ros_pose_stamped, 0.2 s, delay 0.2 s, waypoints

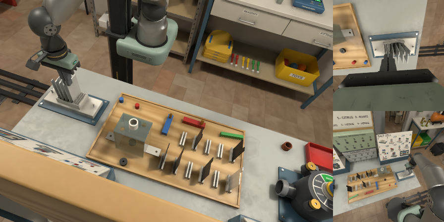R -114 -475 166, 3 0 -100, -100 2 -3, 1. Base. Camera 296 -895 757, -7 59 -81, 95 28 13
pose: {position: {x: -0.1135, y: -0.4755, z: 0.1658}, orientation: {x: -0.700, y: 0.714, z: -0.010, w: 0.010}}
gripper: {position: 0.0012}
base: {forward: 0.0000, left: 0.0000, turn_left: 0.000}

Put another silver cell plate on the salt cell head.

pose: {position: {x: -0.1132, y: -0.4762, z: 0.1562}, orientation: {x: -0.703, y: 0.711, z: -0.010, w: 0.010}}
gripper: {position: 0.0000}
base: {forward: -0.0006, left: 0.0001, turn_left: 0.000}
